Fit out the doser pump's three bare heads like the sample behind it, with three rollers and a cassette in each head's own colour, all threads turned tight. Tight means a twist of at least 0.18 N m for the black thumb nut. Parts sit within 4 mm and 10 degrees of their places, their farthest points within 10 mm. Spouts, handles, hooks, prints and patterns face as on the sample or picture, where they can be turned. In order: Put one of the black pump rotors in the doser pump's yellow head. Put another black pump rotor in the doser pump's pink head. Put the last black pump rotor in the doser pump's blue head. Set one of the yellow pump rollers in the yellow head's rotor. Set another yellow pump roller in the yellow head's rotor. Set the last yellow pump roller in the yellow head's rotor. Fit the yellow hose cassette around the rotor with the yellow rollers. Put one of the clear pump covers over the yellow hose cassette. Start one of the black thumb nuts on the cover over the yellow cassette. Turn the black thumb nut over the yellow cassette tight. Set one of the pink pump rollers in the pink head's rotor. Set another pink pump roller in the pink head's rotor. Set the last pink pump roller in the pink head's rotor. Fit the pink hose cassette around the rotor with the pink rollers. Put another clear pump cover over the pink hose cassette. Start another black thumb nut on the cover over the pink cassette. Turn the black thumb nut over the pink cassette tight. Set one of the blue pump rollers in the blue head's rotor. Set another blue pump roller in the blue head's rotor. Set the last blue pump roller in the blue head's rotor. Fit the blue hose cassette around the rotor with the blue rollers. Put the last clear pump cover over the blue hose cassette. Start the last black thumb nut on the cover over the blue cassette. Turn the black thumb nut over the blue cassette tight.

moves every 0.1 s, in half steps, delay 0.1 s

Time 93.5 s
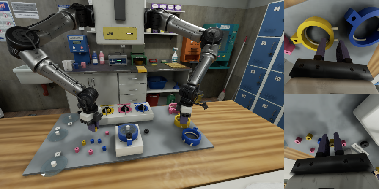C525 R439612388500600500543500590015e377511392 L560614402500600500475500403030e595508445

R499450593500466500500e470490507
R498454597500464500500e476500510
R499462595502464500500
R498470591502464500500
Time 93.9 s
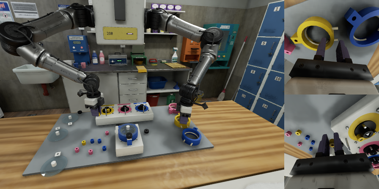C525 R439602407500600499520501598015e372510394 L560614402500600500475500403030e595508445

R498486577500470500500
R499500561500478500500e502524509
R500516535502488500500e497534516
R500522512502494500500e495530515
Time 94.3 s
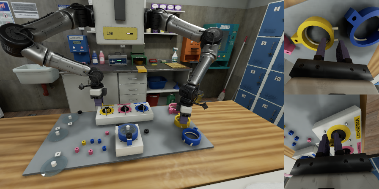C525 R439599422500600500501500600015e373514395 L560614402500600500475500403030e595508445

R500518502
hold
hold
hold
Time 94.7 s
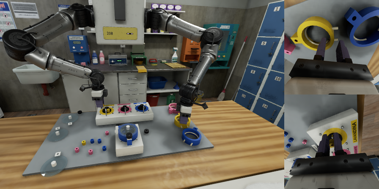C525 R439602422500600500499500600015e372516397 L560614402500600500475500403030e595508445

R500504500
R502508500
R502512500
R500514500
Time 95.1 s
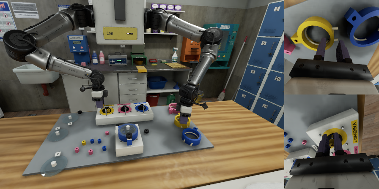C525 R439604422500600500499500600015e373517397 L560614402500600500475500403030e595508445

R500516500
R500518500
R500520500
R500522500
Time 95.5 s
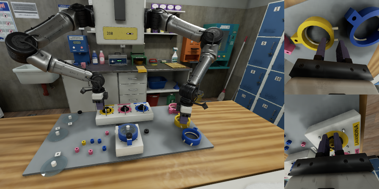C525 R439608422500600500499500600015e373519397 L560614402500600500475500403030e595508445

hold
R500506500
hold
hold
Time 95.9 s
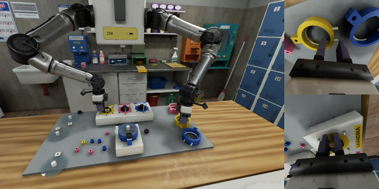C525 R439609422500600500499500600015e374520398 L560614402500600500475500403030e595508445

R500502500498500502510
R500502500498500502509
R500502500500500500500
hold
hold
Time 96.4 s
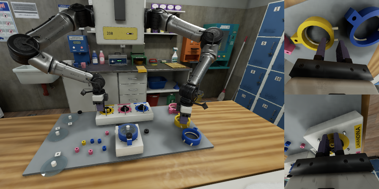C525 R439609422500600500499500600015e374520398 L560614402500600500475500403030e595508445

hold
hold
hold
hold
